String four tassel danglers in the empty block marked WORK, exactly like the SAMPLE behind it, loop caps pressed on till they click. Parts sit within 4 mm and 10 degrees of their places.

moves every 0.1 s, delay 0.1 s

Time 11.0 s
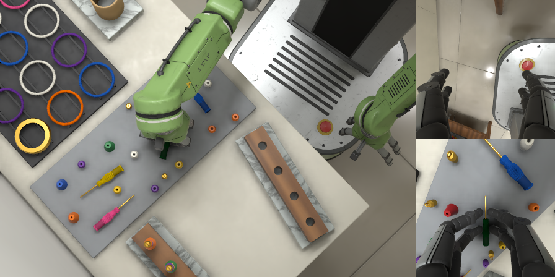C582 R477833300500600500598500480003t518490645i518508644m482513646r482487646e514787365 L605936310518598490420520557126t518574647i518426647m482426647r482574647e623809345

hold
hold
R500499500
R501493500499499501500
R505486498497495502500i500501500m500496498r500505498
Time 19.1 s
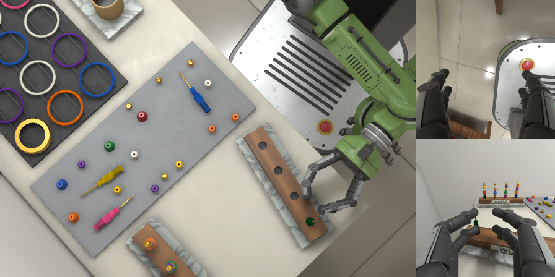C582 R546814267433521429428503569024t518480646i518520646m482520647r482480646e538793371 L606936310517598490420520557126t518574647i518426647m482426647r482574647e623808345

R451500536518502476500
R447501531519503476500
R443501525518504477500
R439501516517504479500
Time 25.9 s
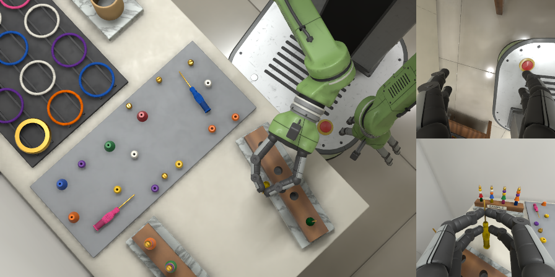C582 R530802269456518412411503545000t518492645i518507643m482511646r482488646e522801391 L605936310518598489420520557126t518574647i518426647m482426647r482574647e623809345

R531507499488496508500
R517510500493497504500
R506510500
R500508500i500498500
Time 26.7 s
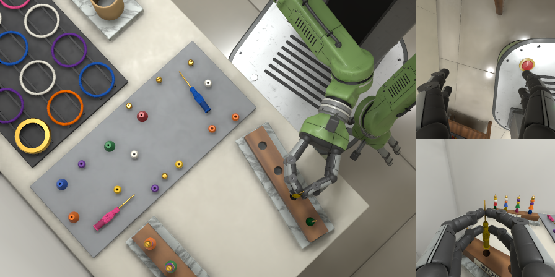C582 R542807268460500409409500540000t518492645i518507644m482511646r482488646e523804389 L606936310518598490420520557126t518574647i518426647m482426647r482574647e623809345

R500500501
hold
Rm500491496
hold
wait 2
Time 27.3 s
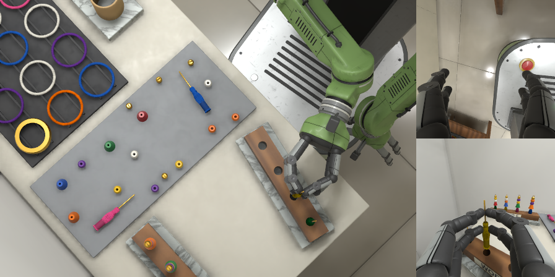C582 R542807268460500408408500540000t518492645i518507644m482511646r482488646e523804389 L606936310517598490420520557126t518574647i518426647m482426647r482574647e623809345

Ri500497498
R499500500
hold
R499500500i500498499
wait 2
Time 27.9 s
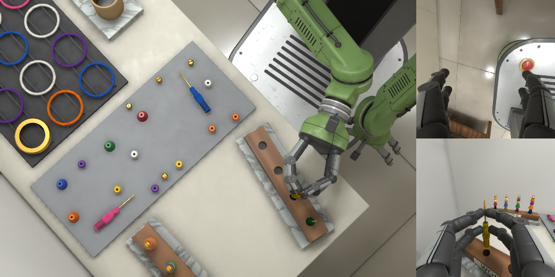C582 R542807268460500408408500540000t518492645i518506643m482511646r482488646e523804389 L606936310518598490420520557126t518574647i518426647m482426647r482574647e623809345

R500505501498500500500
R500509501496500500500
R500509501497500500500
R500507501
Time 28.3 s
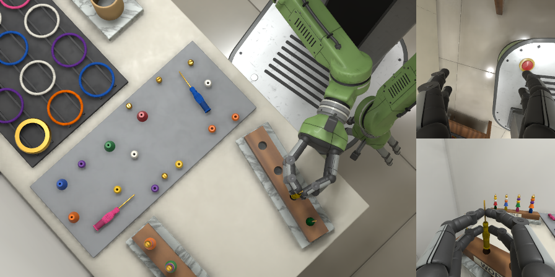C582 R542810269460497409409502540000t518492645i518506644m482511646r482488646e523805389 L606936310518598490420520557126t518574647i518426647m482426647r482574647e623809345

R500504501
R500504500
R500504500
R500504501
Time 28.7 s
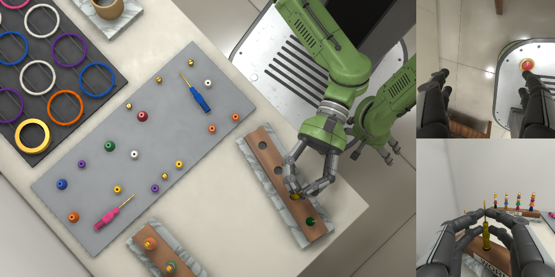C582 R542812269460497409409502540000t518492645i518506644m482511646r482488646e523805389 L606936310518598490420520557126t518574647i518426647m482426647r482574647e623809345

R499504501
R499503500
hold
hold
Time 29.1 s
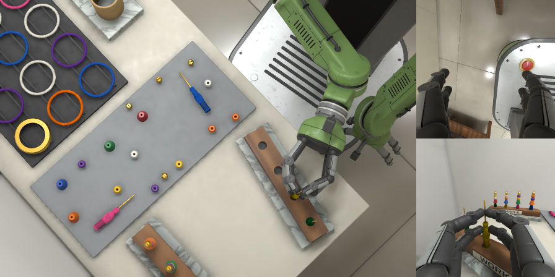C582 R542813269460497409409502540000t518492645i518506644m482511646r482488646e523805389 L606936310518598490420520557126t518574647i518426647m482426647r482574647e623809345

hold
R500506501
R500511501
R500512500r500510496
R500510500
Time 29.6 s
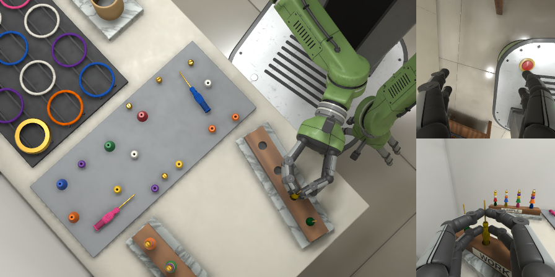C582 R542816269460497409409502540000t518492645i518506644m482511646r482488646e524806388 L606936310518598490420520557126t518574647i518426647m482426647r482574647e623809345

R500505501
hold
hold
R499500500
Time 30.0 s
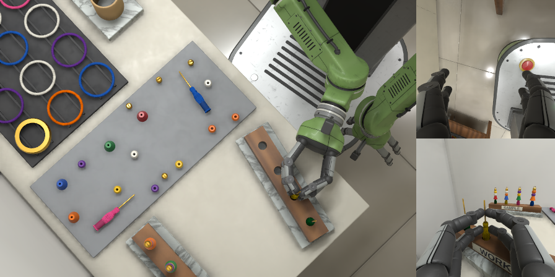C582 R542818269460497409408502540000t518492645i518506644m482511646r482488646e524806388 L606936310517598490420520557126t518574647i518426647m482426647r482574647e623809345

Ri500499499m500493497r500507497
Rt500501500i500499500m500498499r500503499
Rt500499500i500501500m500501500r500499500
Rt500498500i500501500m500501500r500499500
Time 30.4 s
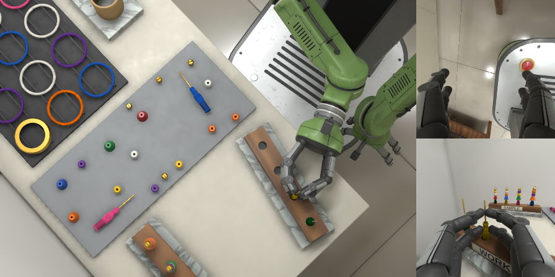C582 R542818269460497409409502540000t518491645i518507644m482513646r482488646e524806388 L606936310517598490420520557126t518574647i518426647m482426647r482574647e623809345

Rt500498500i500502500m500502500r500498500
Rt500497500i500503500m500502500r500498500
Rt500494501i500507501m500505500r500494500
Rt500493501i500508502m500505500
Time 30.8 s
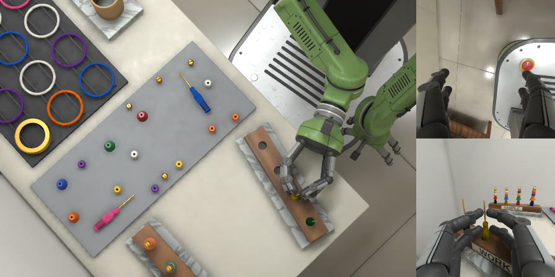C582 R542818269460497409409502540007t518488645i518510644m482515646r482485646e524806388 L606936310518598490420520557126t518574647i518426647m482426647r482574647e623809345

Rt500493501i500508502
Ri500506502m500503501
R501499502i500504501
R504494510t500499501
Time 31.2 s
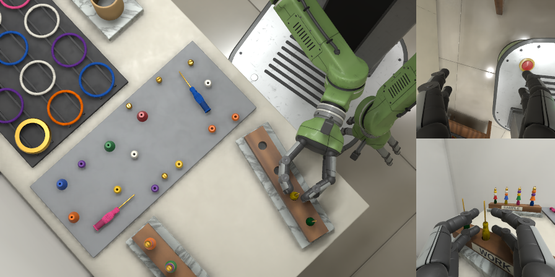C582 R542818269460497409408502540022t518481646i518518646m482519647r482481646e524806388 L606936310518598490420520557126t518574647i518426647m482426647r482574647e623809345

R507488518499500499500
R505485517499500495500r500499501
R498487511500500488500
R489491509500502474500
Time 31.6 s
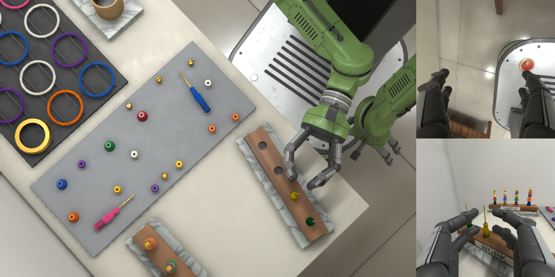C582 R543813275460501408409510540023t518480647i518519646m482520647r482480647e520804392 L606936310517598489420520557126t518574647i518426647m482426647r482574647e623809345

R483496511500504460500
R480498513500506453500
R478500513500510451500
R477501512500514451500
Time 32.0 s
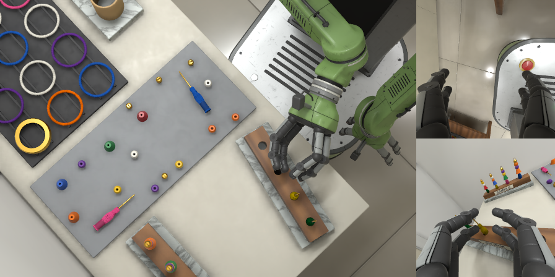C582 R535813280461528412438563547023t518480647i518519646m482520647r482480647e517802399 L606936310518598490420520557126t518574647i518426647m482426647r482574647e623809345

R477501511501517451500
R474502508502521453500
R470502504503524455500
R465502499504527457500
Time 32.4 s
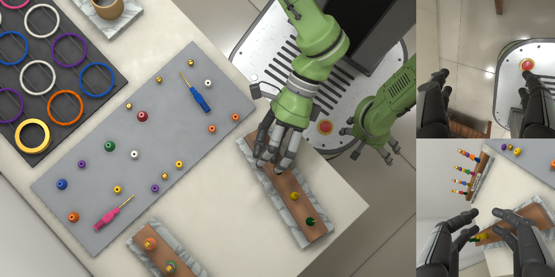C582 R523814284466556424509582557023t518480647i518519646m482520647r482480647e520800401 L606936310518598489420520557126t518574647i518426647m482426647r482574647e623809345

R461501496505530459500
R456502492506533461500
R452502487506536464500
R447502483508538467500
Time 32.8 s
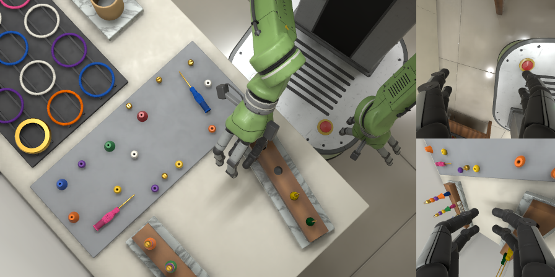C582 R505816281475579444576552540023t518480647i518519646m482520647r482480647e526800385 L606936310517598489420520557126t518574647i518426647m482426647r482574647e623809345

R443502480509539469500
R440502477510540473500
R439502475511541476500
R441503475512541480500
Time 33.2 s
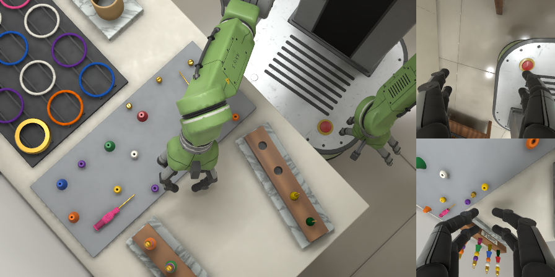C582 R480818272487594469599510490023t518480647i518519646m482520647r482480647e514791356 L606936310518598490420520557126t518574647i518426647m482426647r482574647e623809345

R442503475513540484500
R447504477513537487500
R452506479512534490500
R463509484510526494500
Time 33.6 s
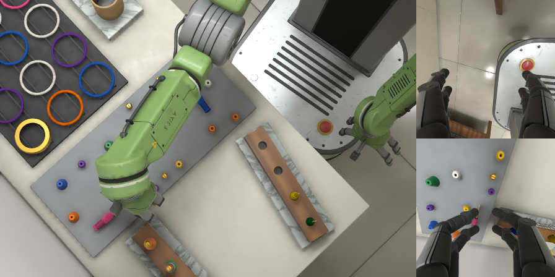C582 R457820262498600493579497438023t518480647i518519646m482520647r482480647e495774332 L605936309518598490420520557126t518574647i518426647m482426647r482574647e623809345

R474512489507519497500
R488513495503510500500e490486488
R497512499
R502510501
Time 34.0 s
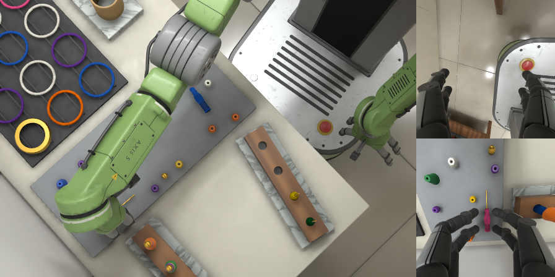C582 R449825259501600500566500425023t518480647i518519646m482520647r482480647e489766325 L605936309518598490420520557126t518574647i518426647m482426647r482574647e623809345

R502506501
R501502500
hold
R501500500500500500500
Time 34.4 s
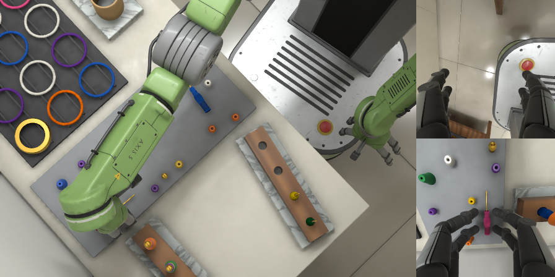C582 R449827259500600500566500425023t518480647i518519646m482520647r482480647e489768325 L605936310518598490420520557126t518574647i518426647m482426647r482574647e623809345

hold
hold
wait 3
R501499502
hold
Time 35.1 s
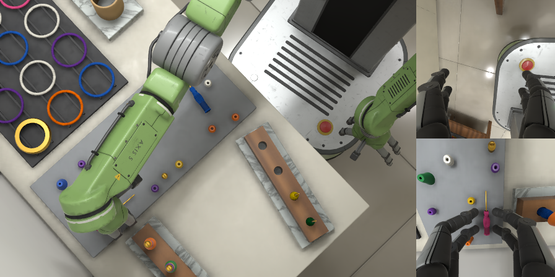C582 R450827259500600500566500425023t518480647i518519646m482520647r482480647e489768325 L605936310518598490420520557126t518574647i518426647m482426647r482574647e623809345

hold
hold
R501508500
R502516499
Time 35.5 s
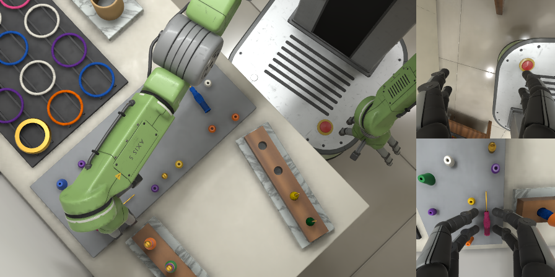C582 R450828259500600500566500425023t518480647i518519646m482520647r482480647e489768325 L605936310518598490420520557126t518574647i518426647m482426647r482574647e623809345

R501515500
R501509501
R500504501
hold
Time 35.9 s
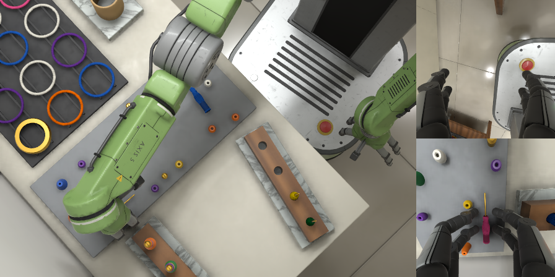C582 R450833259500600500566500425023t518480647i518519646m482520647r482480647e490769325 L605936310518598490420520557126t518574647i518426647m482426647r482574647e623809345

R501500501500501500500
hold
hold
Rt500504500i500498501m500497500r500504500
Rt500506500i500496501m500494500r500506500
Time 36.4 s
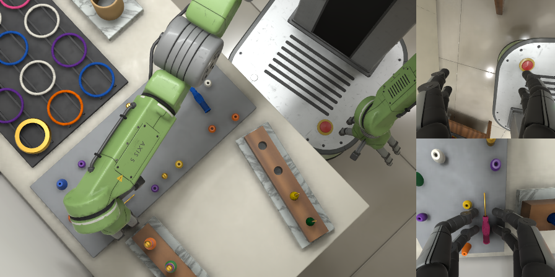C582 R450833259500600500566500424023t518480647i518519646m482520647r482480647e490769325 L605936310518598490420520557126t518574647i518426647m482426647r482574647e623809345

Ri500495500
Rt500504500i500494500m500494500r500506500
Rt500504499i500494498m500495498r500505498
Rt500505498i500492497m500493497r500508497
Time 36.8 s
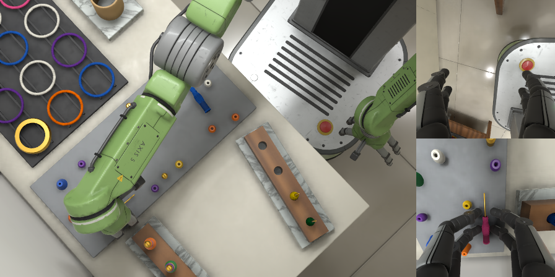C582 R450833259500600500566500425011t518487647i518514647m482514647r482485647e490769325 L605936310518598490420520557126t518574647i518426647m482426647r482574647e623809345

R500499501t500501500i500499500m500498500r500502500
R501493502499498500500m500498500r500502500
R505486502498494501500t500498501
R516483505493482505500r500503499e517526519
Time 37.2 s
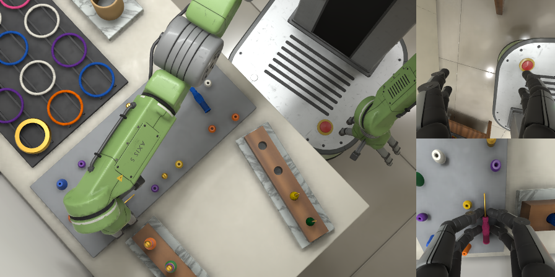C582 R450831259500600499567499426007t518489647i518511646m482514647r482486647e491770326 L605936310518598490420520557126t518574647i518426647m482426647r482574647e623809345

R528482509488469509500m500497499e528542533
R536484513486460513500m500496499r500504499e535543540
R539484513486456517500e536537543
R541487513488455520500r500505499e536533545
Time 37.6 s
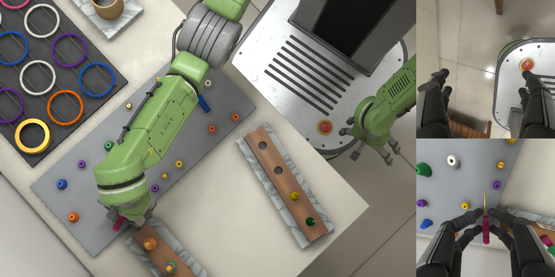C582 R462824262490597479594503465008t518488647i518512647m482514647r482486647e504788343 L606936310517598490420520557126t518574647i518426647m482426647r482574647e623808345

R540489513489456523500m500496499e534528546
R540490512491457527500m500495499e533524548
R540490512492459530500e531521550
R540489513493461533500r500505498e527517552
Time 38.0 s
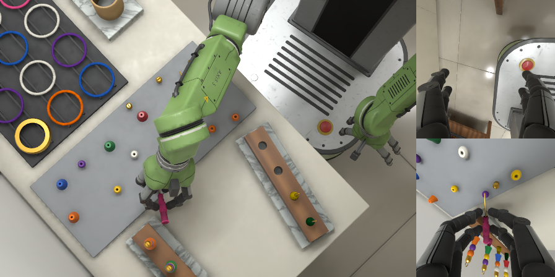C582 R479819267477586454589537525008t518488647i518512647m482514647r482487647e519799364 L605936310518598490420520557126t518574647i518426647m482426647r482574647e623809345

R540489513494463535500m500494498
R540490512496466538500r500506498
R540491511497468540500m500494497
R540491511499471543500r500506498
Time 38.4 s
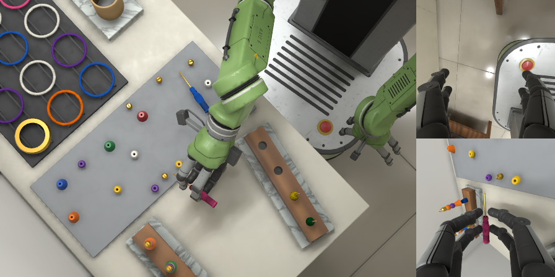C582 R496814271465566434536575556008t518488647i518512647m482513648r482487647e526803386 L606936310517598489420520557126t518574647i518426647m482426647r482574647e623809345

R539490511499474545500m500494497
R539490511500477546500m500493497
R540491511502480547500r500507497
R540492510503484549500
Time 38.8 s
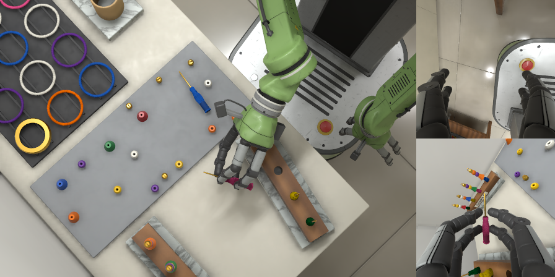C582 R512809276457540419462573557008t518488647i518512647m482513647r482487647e522803400 L606936310518598489420520557126t518574647i518426647m482426647r482574647e623809345

R539494510503487549500
R537495509503491546500
R533497508503494542500r500507497
R525503506502497533500m500492497
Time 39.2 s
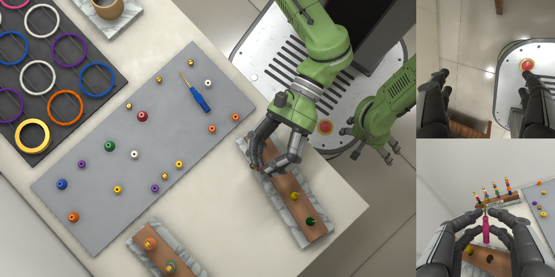C582 R528805280452512413417526549008t518488647i518512647m482513647r482487647e517804399 L605936310518598489420520557126t518574647i518426647m482426647r482574647e623809345

R517508504502499522500r500508497
R509510502501500511500
R502510501
R500507500
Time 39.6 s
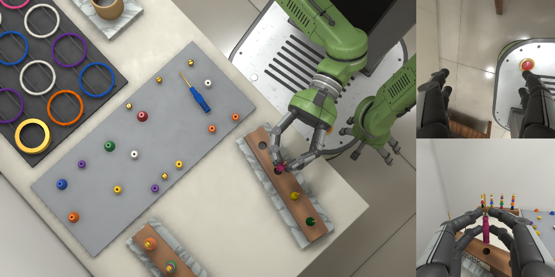C582 R534808282451500413413500549008t518488647i518512647m482513647r482487647e517805397 L606936310518598490420520557126t518574647i518426647m482426647r482574647e623809345

R500505500m500491497
hold
Rr500509497
hold
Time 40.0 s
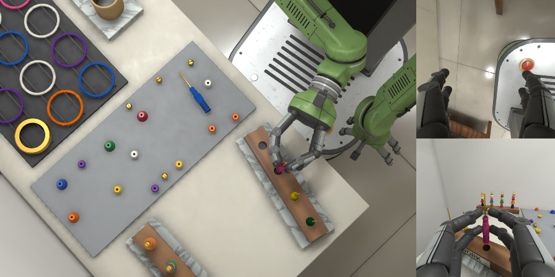C582 R534810282452500413413501548008t518488647i518512647m482513647r482487647e517805396 L606936310518598490420520557126t518574647i518426647m482426647r482574647e623809345

R499500500
Rm500491497
hold
Rr500510497
Rm500490497
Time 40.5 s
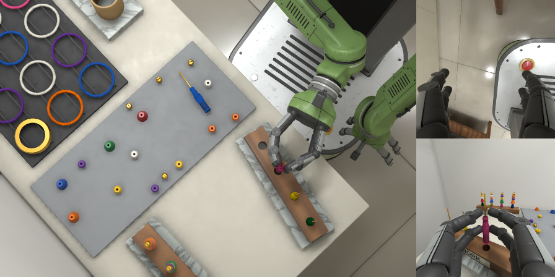C582 R534810282452500413413501548008t518488647i518512647m482513647r482487647e517805397 L606936310518598490420520557126t518574647i518426647m482426647r482574647e623809345

Rr500510496
hold
hold
Rr500510496
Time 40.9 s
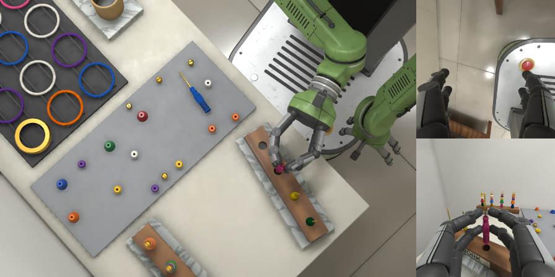C582 R534810282452500413413501548008t518488647i518512647m482513647r482487647e517805397 L606936310518598490420520557126t518574647i518426647m482426647r482574647e623809345

hold
Rm500489496
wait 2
R500504499m500489495
R500508499499500500500
R500508499r500511495
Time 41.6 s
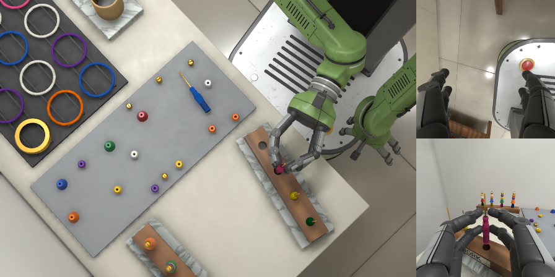C582 R534812281452500413413501548008t518488647i518512647m482513647r482487647e517806396 L606936310518598489420520557126t518574647i518426647m482426647r482574647e623809345

R500506500m500489495
R500504500
R500504500
R500504500
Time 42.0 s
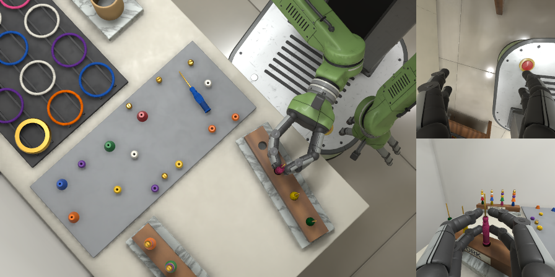C582 R534814281452499413413501548008t518488647i518512647m482513647r482487647e517806396 L606936310518598490420520557126t518574647i518426647m482426647r482574647e623809345

R499504500m500488495
R499504500
R500503501
hold
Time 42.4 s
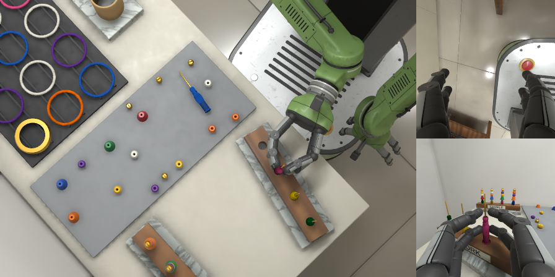C582 R534816281452499413413501548008t518488647i518512647m482513647r482487647e517806396 L606936310518598490420520557126t518574647i518426647m482426647r482574647e623809345

R500500500r500512495
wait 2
R500505501
R500510501m500487495
R500511500
